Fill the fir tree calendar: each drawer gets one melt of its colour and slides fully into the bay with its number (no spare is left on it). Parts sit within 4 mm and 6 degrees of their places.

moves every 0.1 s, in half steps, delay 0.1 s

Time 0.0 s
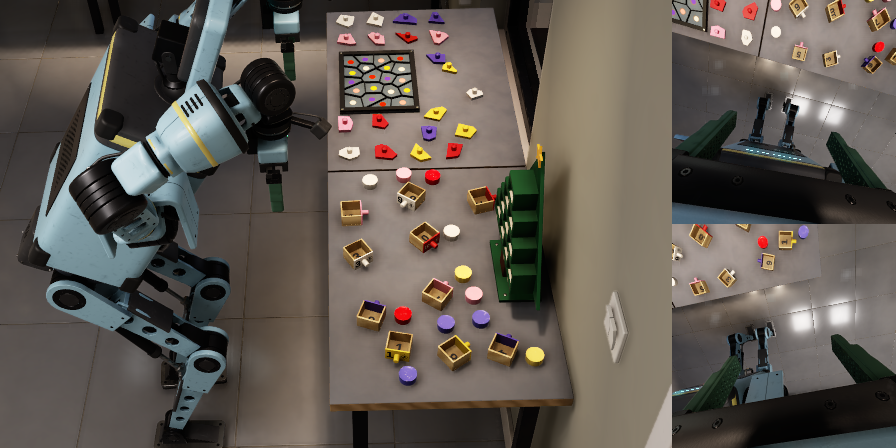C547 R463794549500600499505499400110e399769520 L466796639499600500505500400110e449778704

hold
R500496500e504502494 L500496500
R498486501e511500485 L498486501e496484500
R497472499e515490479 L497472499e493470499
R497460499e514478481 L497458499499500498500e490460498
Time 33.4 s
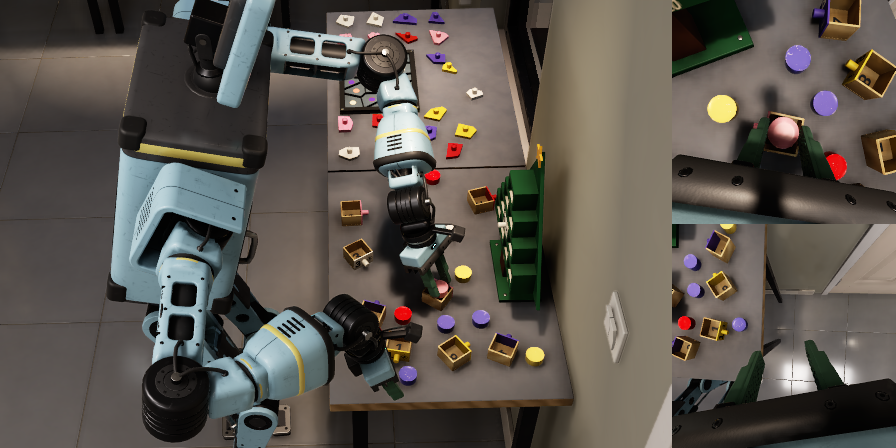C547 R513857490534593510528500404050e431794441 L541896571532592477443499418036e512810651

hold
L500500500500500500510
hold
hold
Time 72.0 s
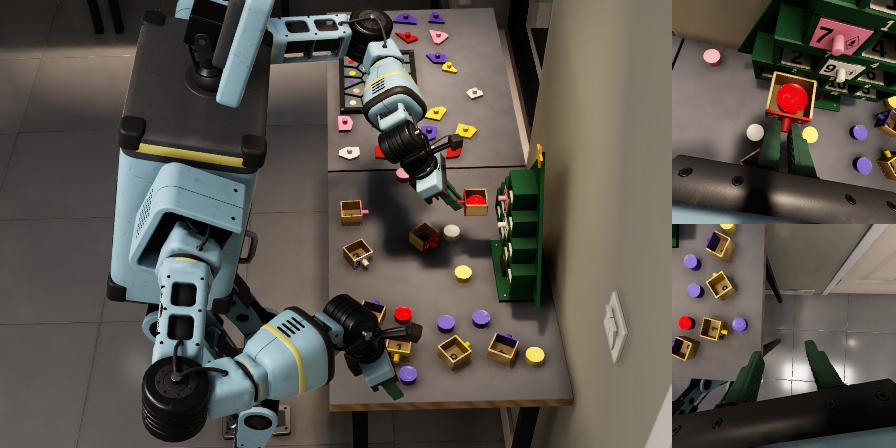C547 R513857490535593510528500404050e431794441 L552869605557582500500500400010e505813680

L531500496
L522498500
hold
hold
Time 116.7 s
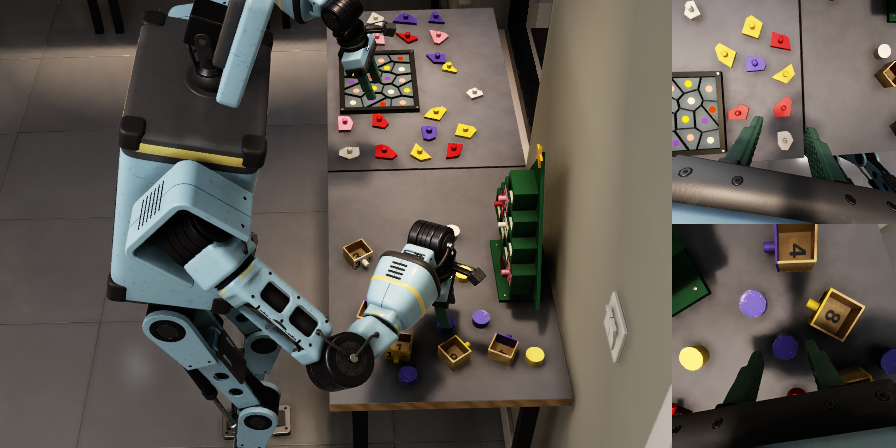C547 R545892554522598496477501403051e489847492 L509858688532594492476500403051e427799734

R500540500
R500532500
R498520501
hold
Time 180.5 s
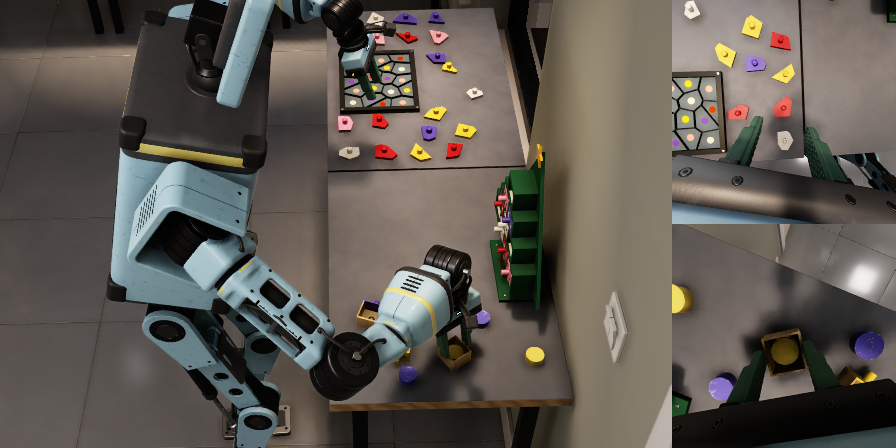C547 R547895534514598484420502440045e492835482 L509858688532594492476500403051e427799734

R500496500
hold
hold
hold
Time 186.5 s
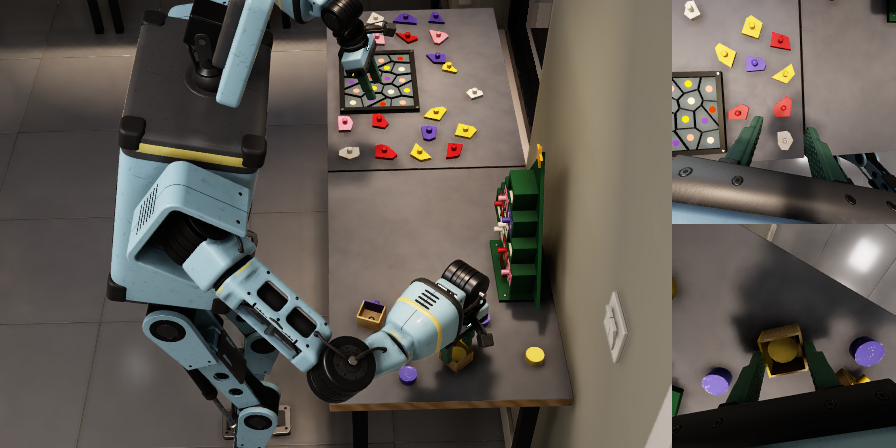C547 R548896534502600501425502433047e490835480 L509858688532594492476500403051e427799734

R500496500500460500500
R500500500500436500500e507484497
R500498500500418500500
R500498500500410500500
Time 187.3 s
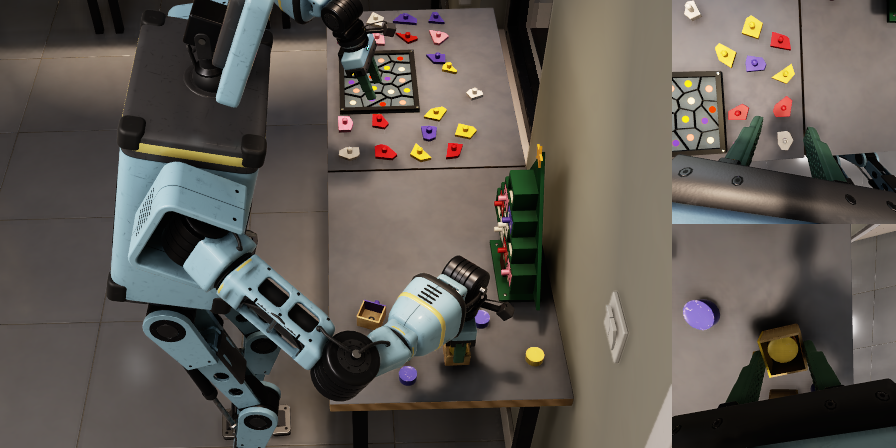C547 R548894534502600501523500403047e493829479 L509858688532594492476500403051e427799734

R500502500500448500500
R500506500500472500500
R500510500500490500500
R498514501
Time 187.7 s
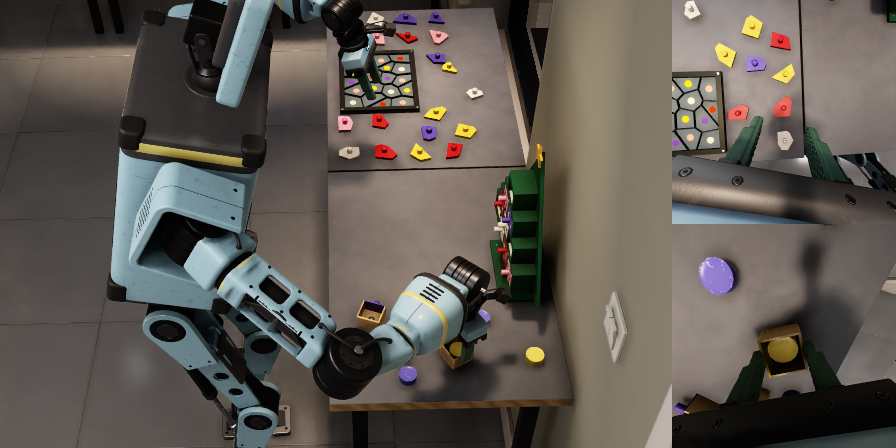C547 R548895534501600501553500415047e493829479 L509858688532594492476500403051e427799734

R500512500
R500506500
R500502500500500500516
hold
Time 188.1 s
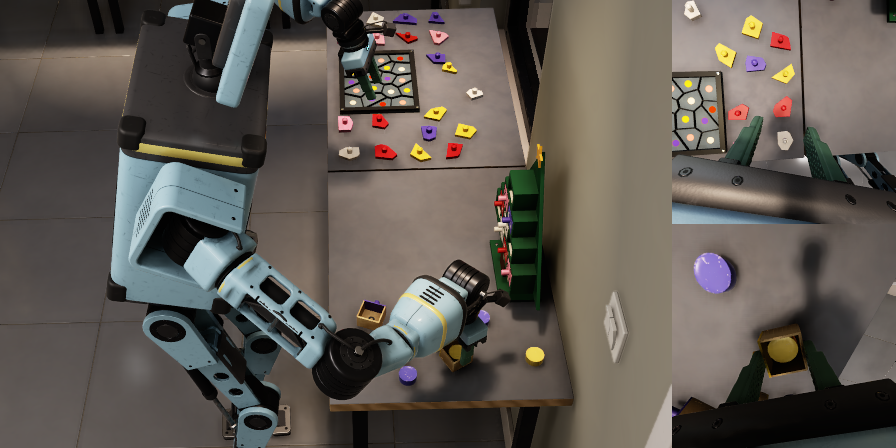C547 R548897534501600501553500415047e493829480 L509858688532594492476500403051e427799734

hold
hold
hold
hold
R500478500
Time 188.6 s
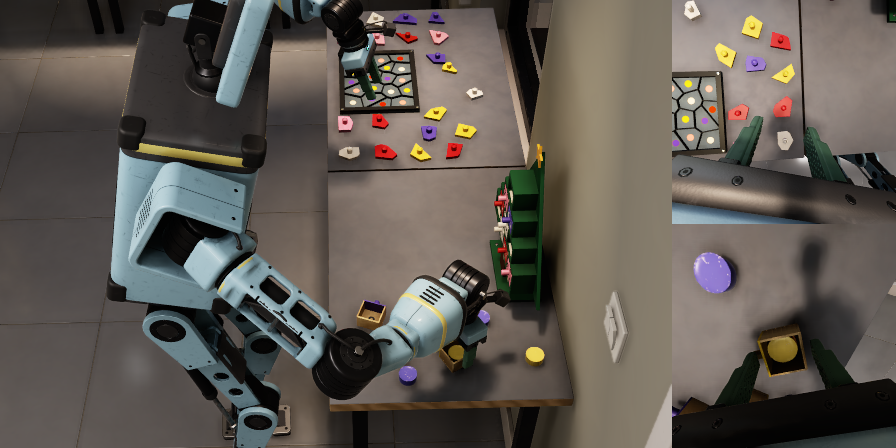C547 R548897534501600501553500415063e493829480 L509858688532594492476500403051e427799734

R500458500500502500467
R499460503501506497500
R497478503503512497500
R497492508504522494500
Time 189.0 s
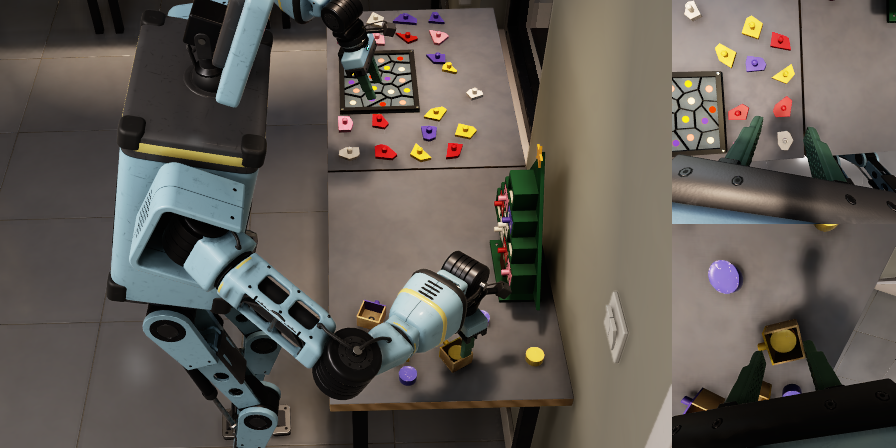C547 R547890534503600501549500413033e492827478 L509858688532594492476500403051e427799734

R496500512504530490500
R496504512504534488500
R496504512504534488500e492506492
R496506510504534488500e493506494
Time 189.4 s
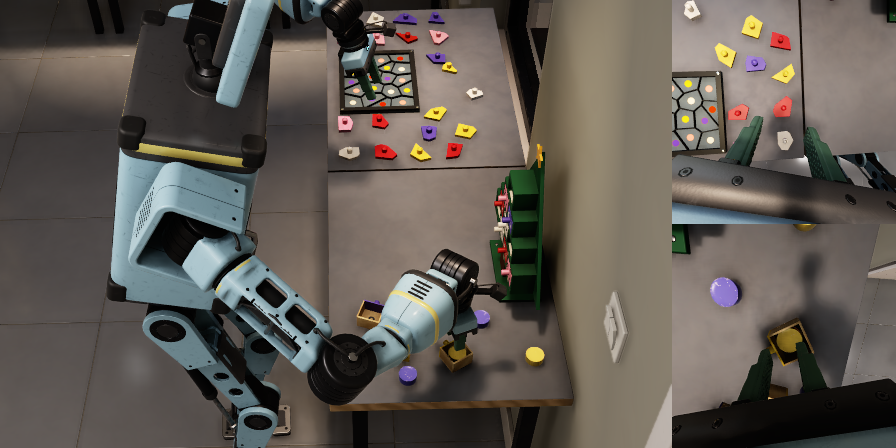C547 R547890537512599503527500404030e490829476 L509858688532594492476500403051e427799734

R496504510503536486500
R498502512501536487500
R498504510501534487500
R496506510499534487500
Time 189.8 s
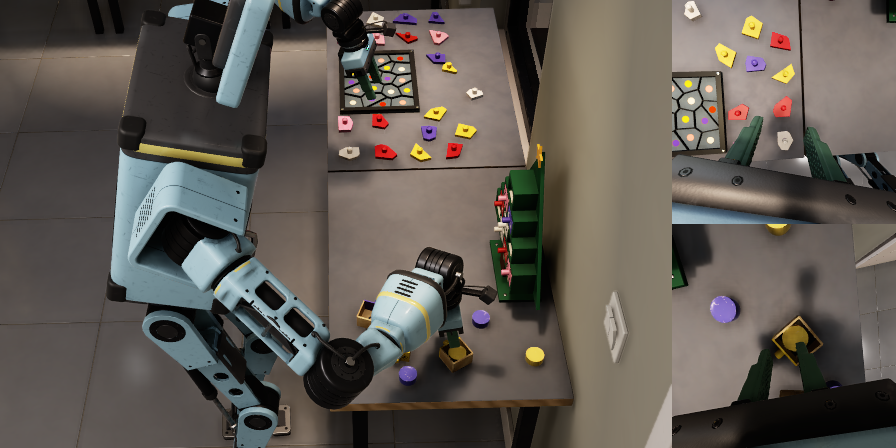C547 R546891539522597500500500400030e489831476 L509858688532594492476500403051e427799734

R496504510498536486500
R496502510498534486500
R494504507496534486500
R495504509495534487500
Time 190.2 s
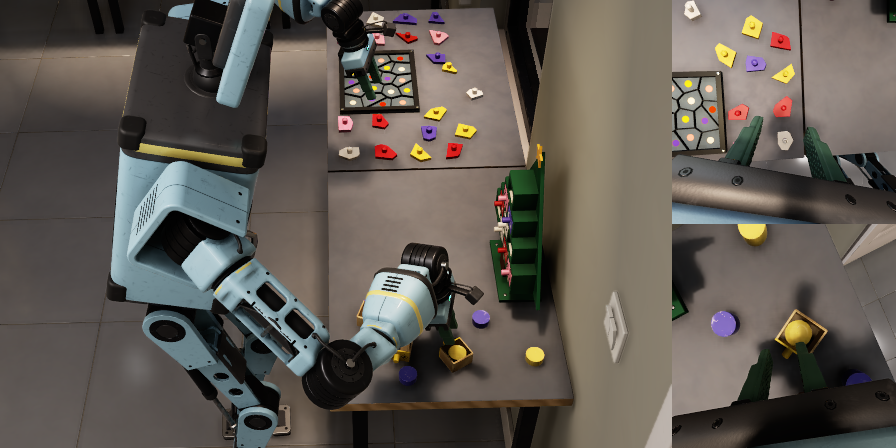C547 R545892541531595492474501403030e489835479 L509858688532594492476500403051e427799734

R495504509495536487500
R494502507495536487500
R494502507493534488500e510514528
R492504508494534490500e511512532
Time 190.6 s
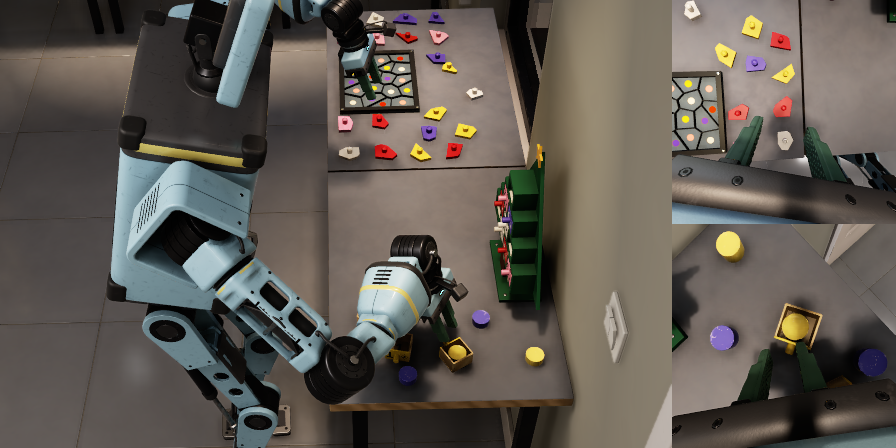C547 R544893543536591479449501414030e490840484 L509858688532594492476500403051e427799734

R492502508493534488500
R492504508491534489500
R492504508490534491500
R492502506490534491500
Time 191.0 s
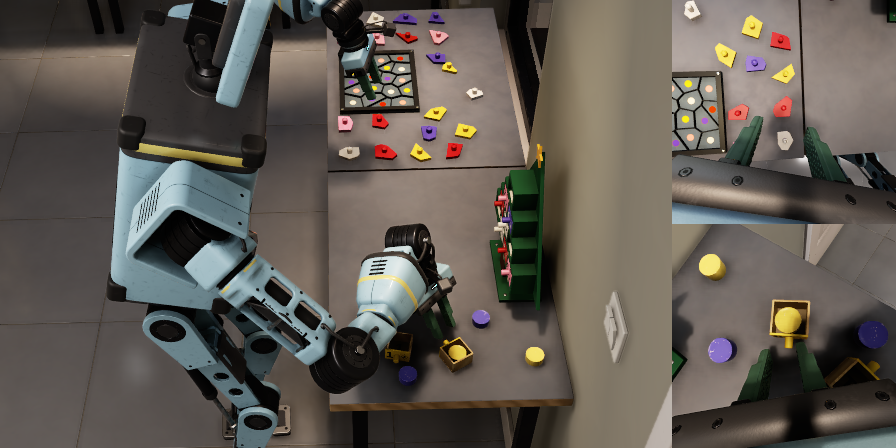C547 R542893545536586464429501430030e492844493 L509858688532594492476500403051e427799734

R490502506490534491500
R492502506491526493500
R495500504494518496500
hold
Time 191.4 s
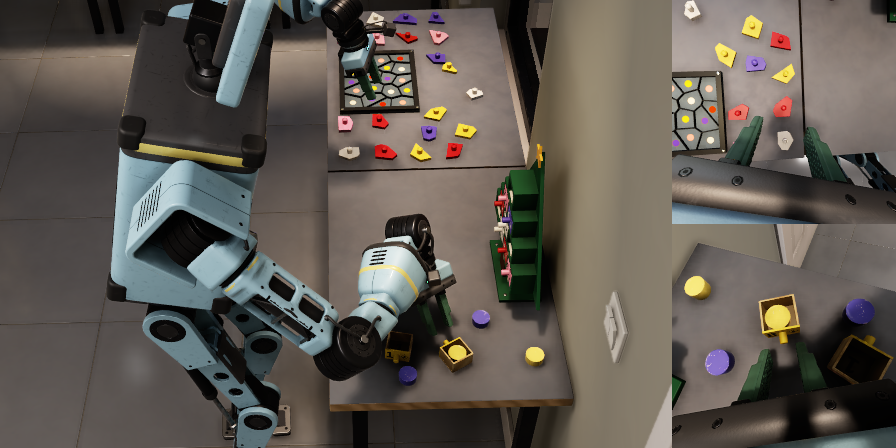C547 R540894546532582453416501446030e493847500 L509858688532594492476500403051e427799734

hold
hold
hold
R505516491
R512532482
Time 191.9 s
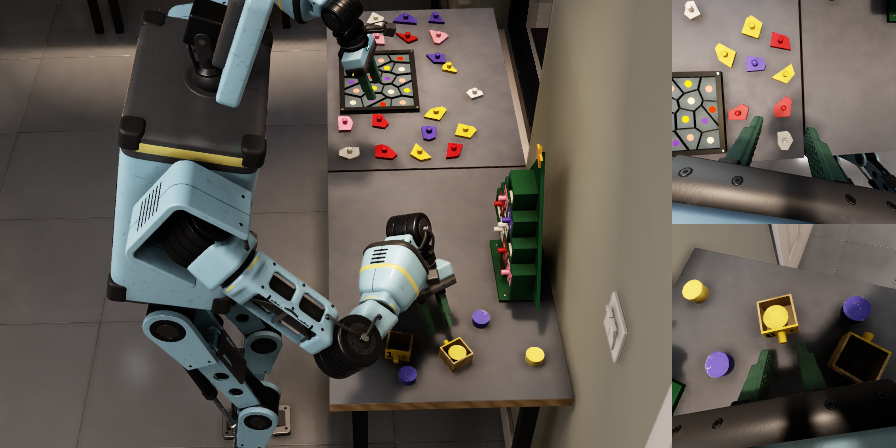C547 R541894546532582452416501446030e493847500 L509858688532594492476500403051e427799734

R513536479e497500493
R511528485
R507516491
hold
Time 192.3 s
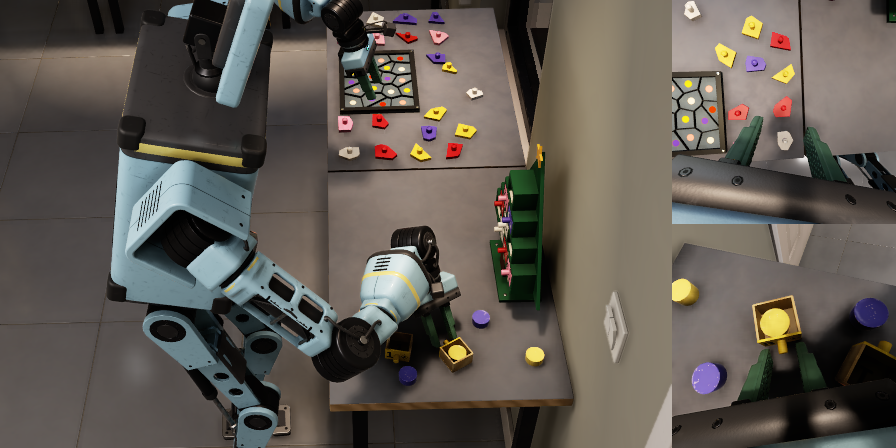C547 R543901542531582452415501447030e492847499 L509858688532594492476500403051e427799734

hold
R501498502499500498478
hold
R500500500500500500500
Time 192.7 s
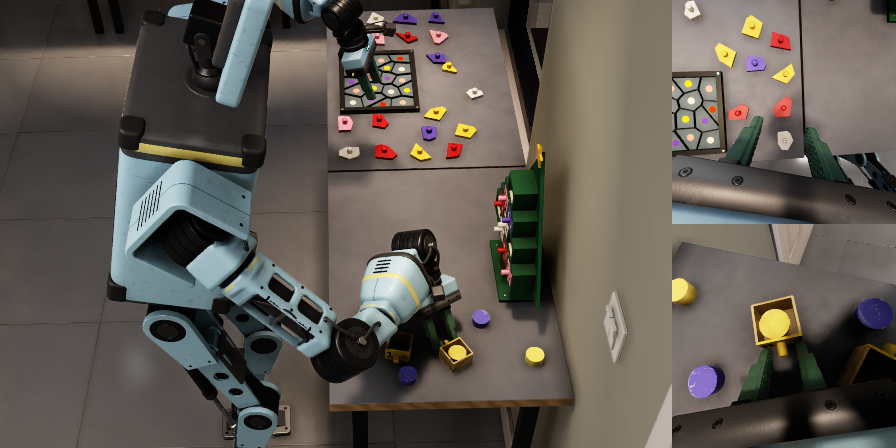C547 R543901542532582452416501446017e492847499 L509858688532594492476500403051e427799734

hold
hold
R500500500500500500497
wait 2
R500478500
R501456502
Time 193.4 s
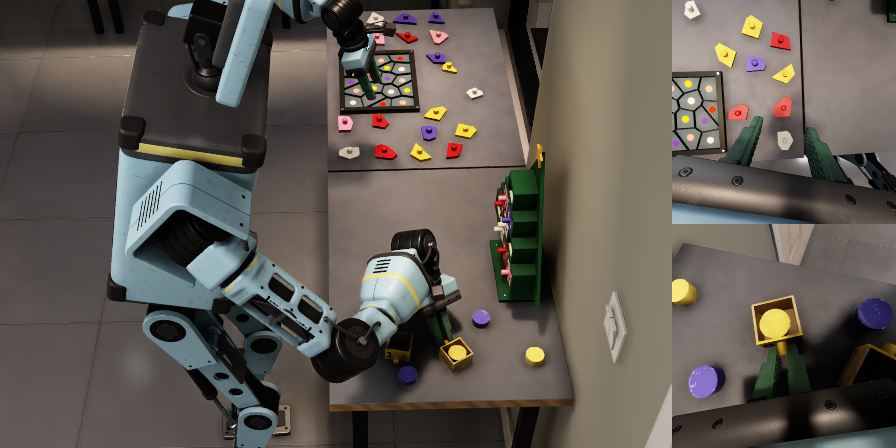C547 R543901542532582452416501446009e492847498 L509858688532594492476500403051e427799734

R502440506500498500500
R501438513500494500500
R504452531500486500500e522480510
R506474552498478501500e522484526
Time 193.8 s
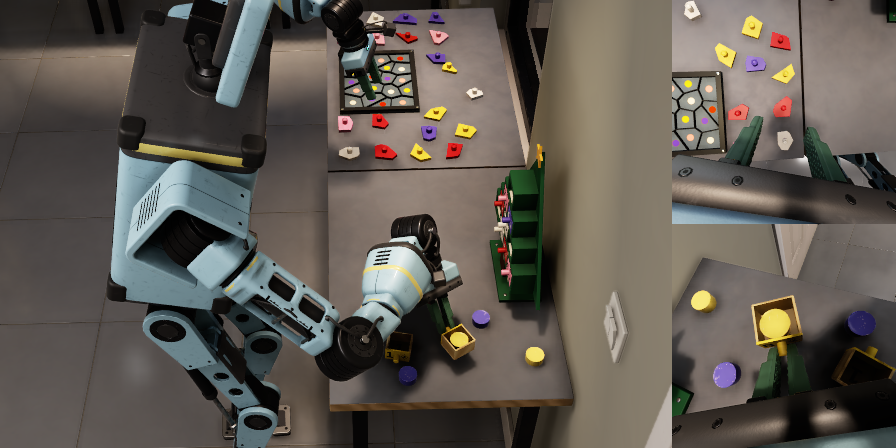C547 R543888544534582453417502444009e495843499 L509858688532594492476500403051e427799734

R510484572498470501500e521490539
R513486583500466500500e520490544
R511490589501462502500e519490546
R511488589500462500500e519488546
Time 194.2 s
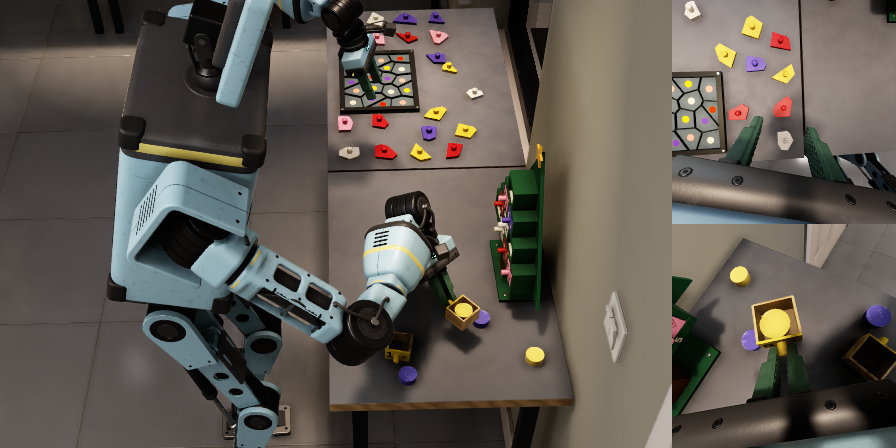C547 R545885560543582461433501426009e500841508 L509858688532594492476500403051e427799734

R511488589500462500500e517488547
R511490589502464499500e515488546
R511488589502464499500e513486547
R509490589500462500500e511484547
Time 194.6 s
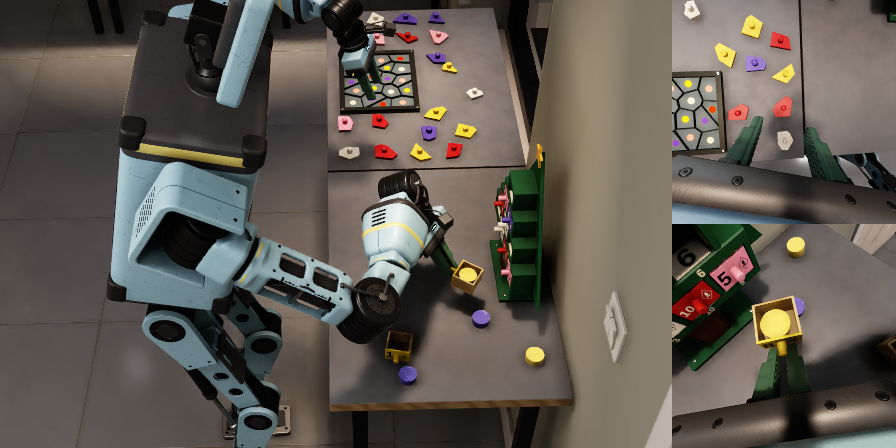C547 R548882579553581475456501410009e503838518 L509858688532594492476500403051e427799734

R509490589500462500500e510484546
R509488589502462499500e510484546
R508488588502464499500e508484544
R509488583500466500500e505484543
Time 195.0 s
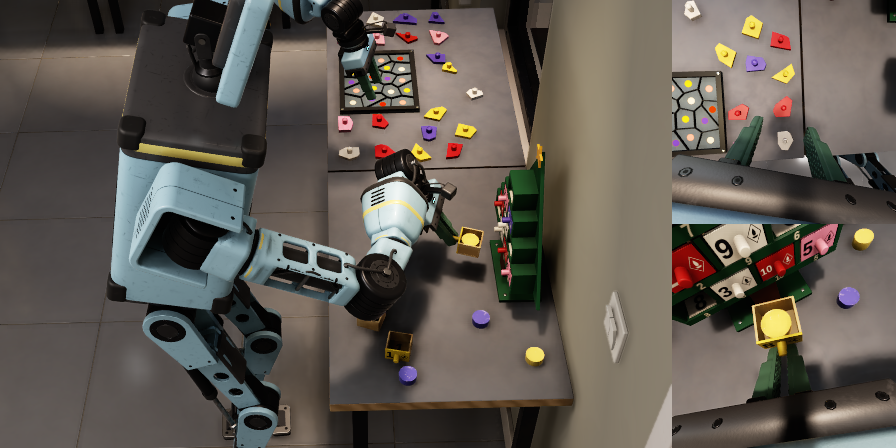C547 R550880599558581491483500401009e505834529 L509858688532594492476500403051e427799734

R516490569500472500500e503484538
R521494552500478500500
R529496529502488499500
R532498510502496499500
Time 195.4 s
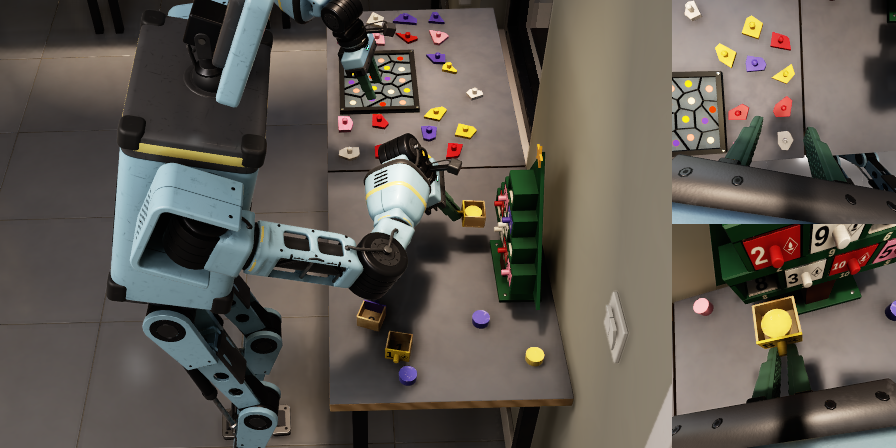C547 R553878612559581501503500400009e506831536 L509858688532594492476500403051e427799734

R522498502500498500500
hold
hold
hold
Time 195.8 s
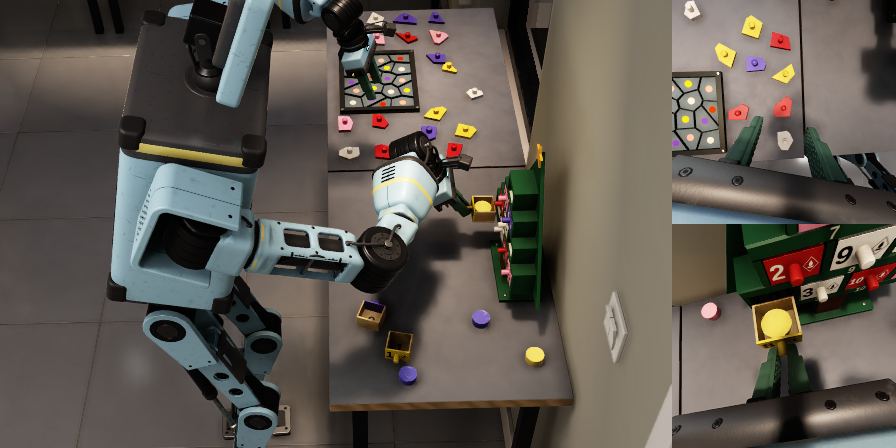C547 R557877613559581502504500400009e506831537 L509858688532594492476500403051e427799734

hold
hold
R500502500
hold
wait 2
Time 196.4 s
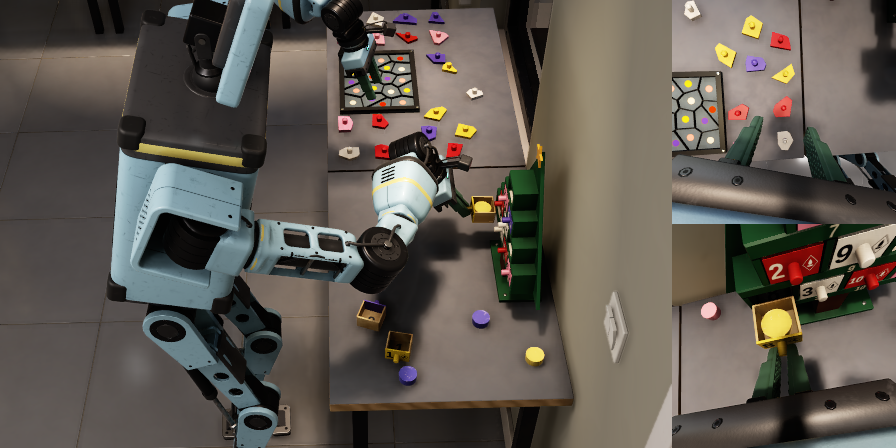C547 R557878613559581502504500400009e506831537 L509858688532594492476500403051e427799734

R506500500
R513500501502500499500
R518498501
R522500502
R529500501
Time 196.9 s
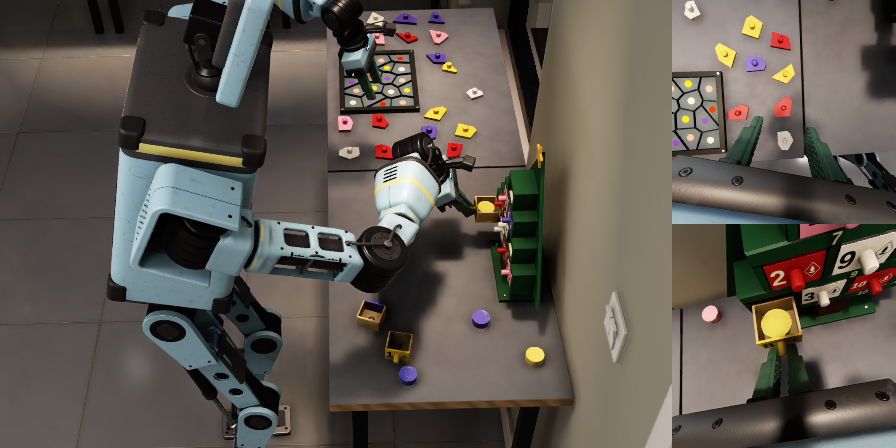C547 R560878613559581503504501400009e506830538 L509858688532594492476500403051e427799734

R535500501
R539500501
R539500499
R532500498
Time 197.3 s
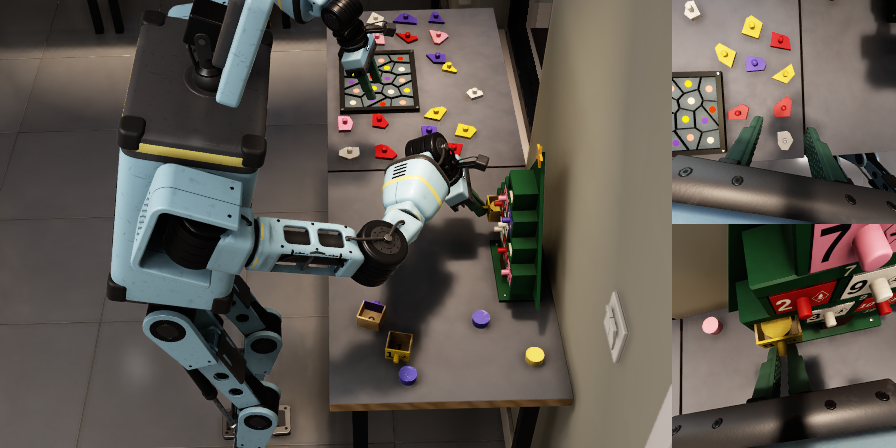C547 R568878613559581503504500400009e506829541 L509858688532594492476500403051e427799734

R522500500e504488509
hold
R504498498499500498514
R504500498
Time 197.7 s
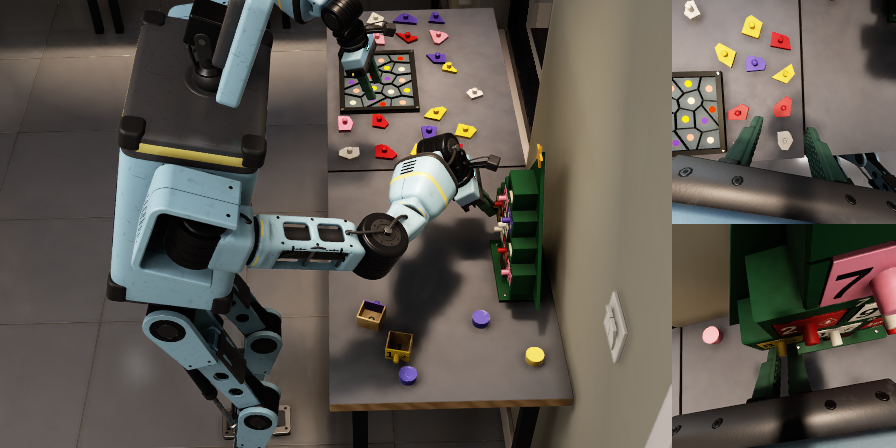C547 R572878613559581503504501400009e506827542 L509858688532594492476500403051e427799734

hold
hold
hold
hold
R475492497
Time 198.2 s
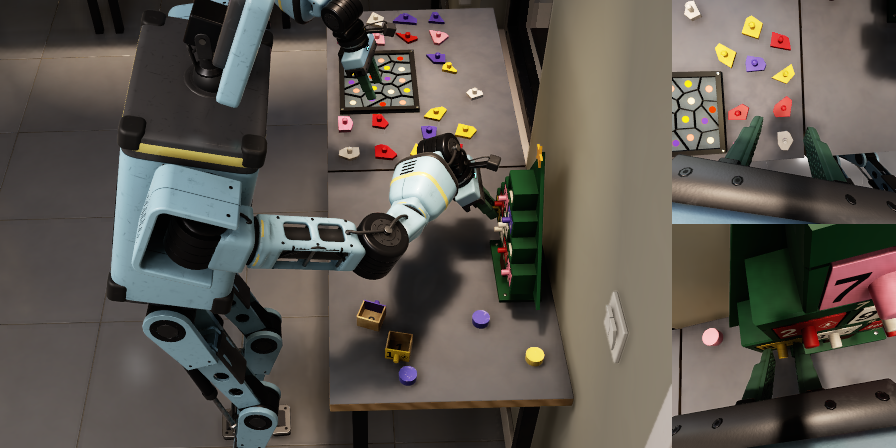C547 R572878613559580503504500400024e506827542 L509858688532594492476500403051e427799734

R453484491499502503527
R448490468500508506500
R449502439501516513500
R451514414501520517500e501516428
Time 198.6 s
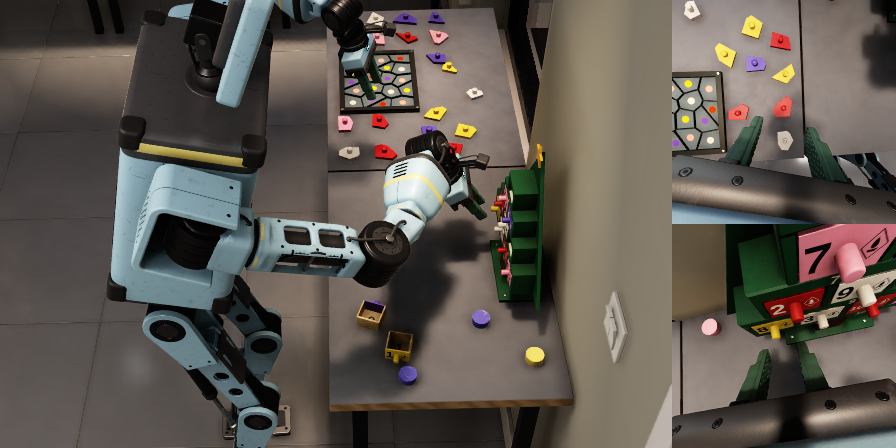C547 R563876608557582500500501400046e507830533 L509858688532594492476500403051e427799734

R452518401501524519500e497516421
R453520396502526521500e490520418
R453520396502526521500e483520416
R454520395504526520500e477518414
